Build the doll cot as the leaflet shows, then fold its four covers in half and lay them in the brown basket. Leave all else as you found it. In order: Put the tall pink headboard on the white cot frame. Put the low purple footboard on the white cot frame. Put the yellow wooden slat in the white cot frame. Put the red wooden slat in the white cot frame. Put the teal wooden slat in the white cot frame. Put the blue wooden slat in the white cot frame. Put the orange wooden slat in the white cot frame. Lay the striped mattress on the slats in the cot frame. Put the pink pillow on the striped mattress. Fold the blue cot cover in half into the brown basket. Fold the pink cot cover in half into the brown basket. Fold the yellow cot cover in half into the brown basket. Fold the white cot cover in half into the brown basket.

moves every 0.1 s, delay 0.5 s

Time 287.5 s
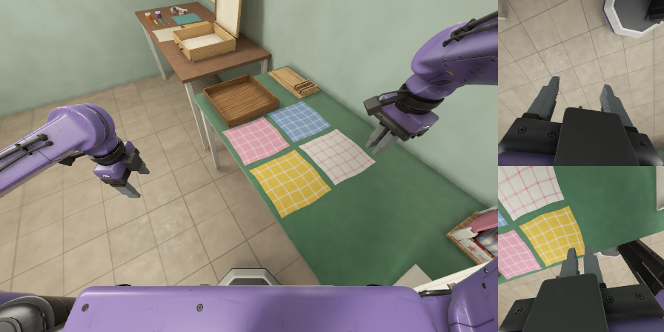C555 R582592323501600500533500406013e547506251 L424617312500600500499500400067e370573253 E500555

L501500500 B507501560
B507501555
B506501550
R501500499 B505501545
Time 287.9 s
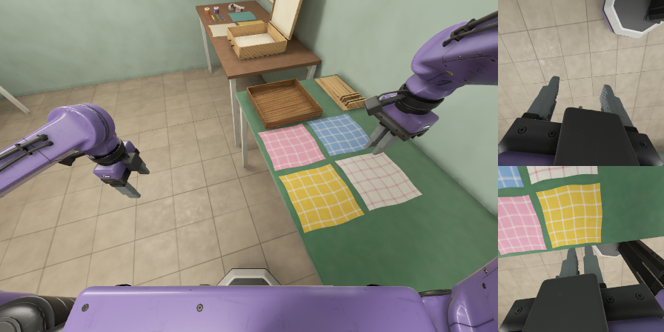C555 R582592323501600500533500406013e547506251 L424617312500600500499500400067e370573252 E500555

B505501539
L501499500500501500500 B504501533
B503500526
B502500520
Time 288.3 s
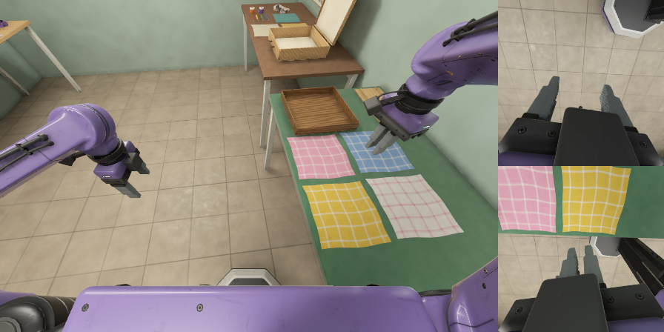C555 R582592322501600500533500406013e546506253 L424617312500600500499500400067e369573250 E500555

R501500499 B502500514
R502500499 L501500500 B501500508
B502500503
B507500501
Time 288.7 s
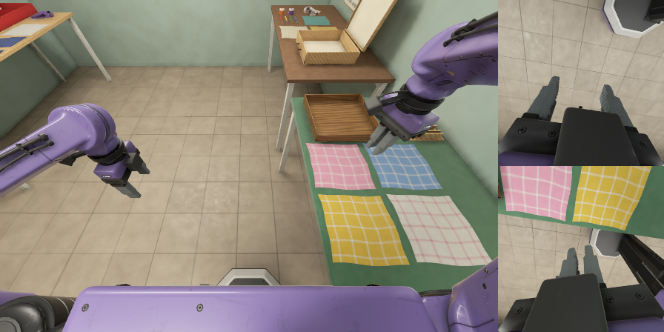C555 R582592322501600500533500406013e547506252 L424617312500600500498500400067e370573251 E500555

R500500500500501500500 B516500500
B525500498
B534500497
R500502504 B542500497
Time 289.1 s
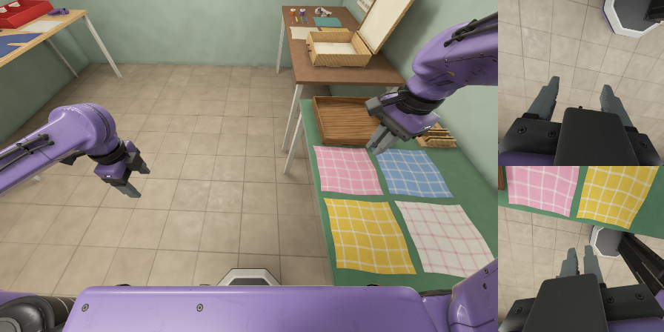C555 R582592322501600500533500406013e547506252 L425617312500600500498500400067e369573250 E500555

B549500497
B554500498
B560500498
B564500499
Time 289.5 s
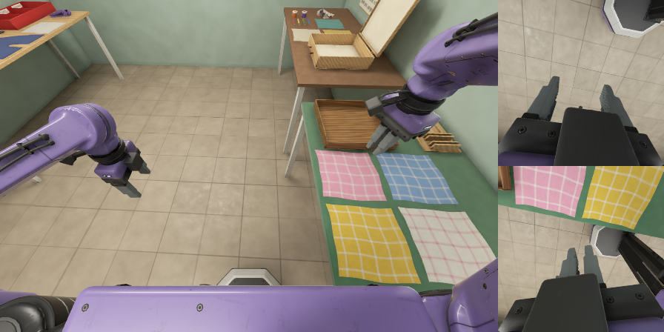C555 R582592322501600501533500405013e546506252 L425617312500600500498500400067e369573249 E500555

B568500499
B570500499
B571500499
B571500500
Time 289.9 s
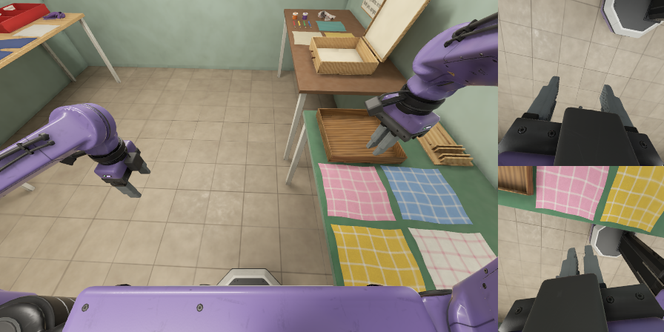C555 R582592322501600500532500405013e546506250 L425617312500600500498500400067e369573248 E500555

B570500500
B568500500
B565500500
B561500500
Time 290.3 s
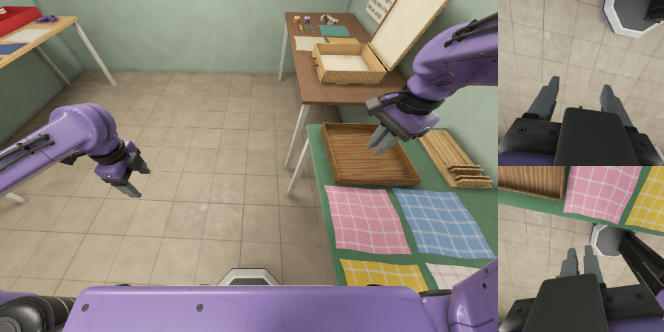C555 R582592322501600500532500405013e546506249 L425617312500600500498500400067e369573246 E500555

B555500500
B548500500
B541500500
B534499500
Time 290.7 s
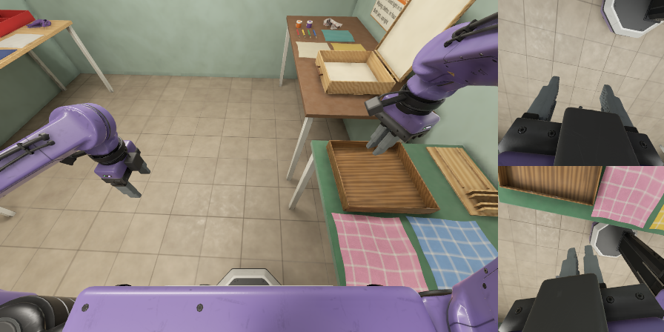C555 R582592322501600500532500405013e546506249 L425617312500600499498499400067e369573247 E500555

B526499500
B517500501
B509500502
B503500499
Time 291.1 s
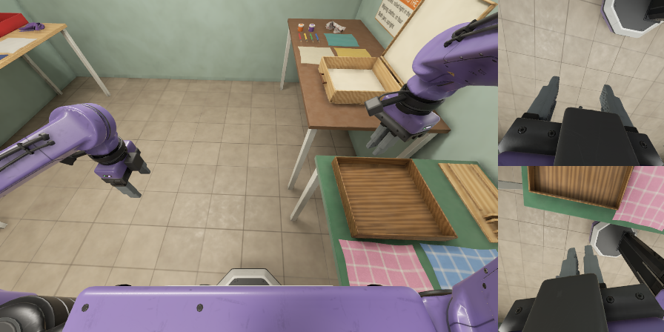C556 R582592322501600500532500405013e546506250 L425617312500600499498499400067e369573247 E500555

B501500494
B502500487
B504499479
B506499471
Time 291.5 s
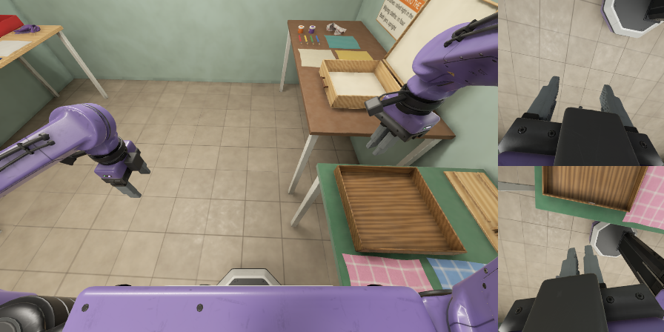C556 R582592322501600500532500405013e546506252 L425617312500600499498499400067e369573249 E500555

R501501501 L501500502 B508499464
B509499459
R501500499 B510499453
L501500500 B511499447
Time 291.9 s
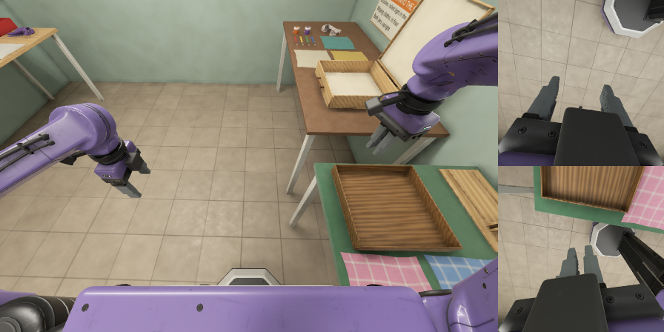C555 R583592322501600500532500405013e547506253 L425617312500600500498500400067e369573251 E500555

B513499441
R502500500e497501501 B514499437
L501500501 B514499432
B515499428
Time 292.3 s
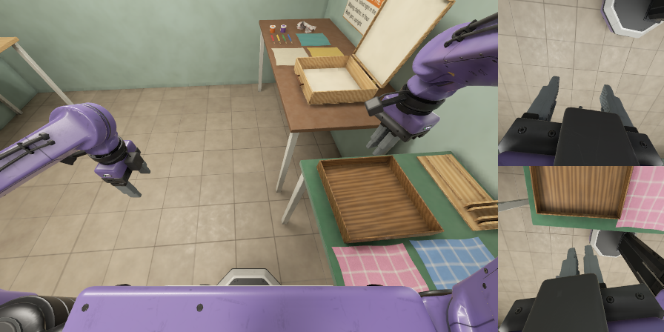C555 R583592322501600500532500405013e546506253 L425617312500600500498500400067e369573248 E500555

B516498424
B517498421
B517498420
B518498419
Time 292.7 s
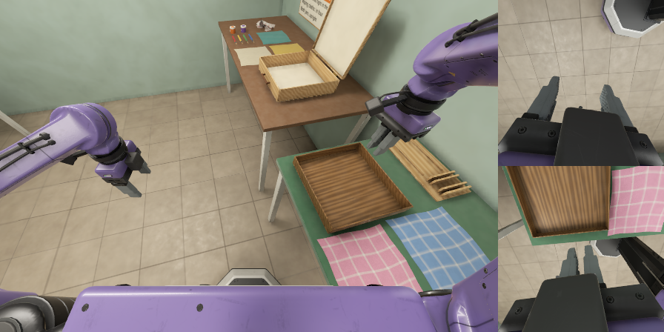C555 R583592322501600500532500405013e546506253 L425617312500600500498500400067e369573251 E500555

B518498416
B518498415
B518498415
B518498416
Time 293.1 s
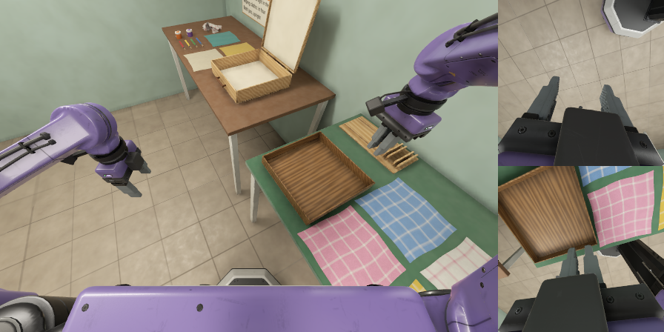C555 R583592322501600500532500405013e545506253 L425617312500600499498499400067e369573246 E500555

L501500500 B518498417
B517498419
B517498420
B516498423
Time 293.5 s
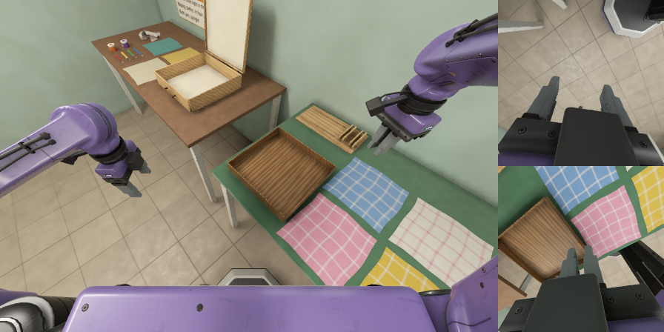C555 R583592322501600500532500405013e545506253 L425617312500600499498499400067e369573245 E500555

B515498426
B515498430
L500499499 B514498434
B513498439
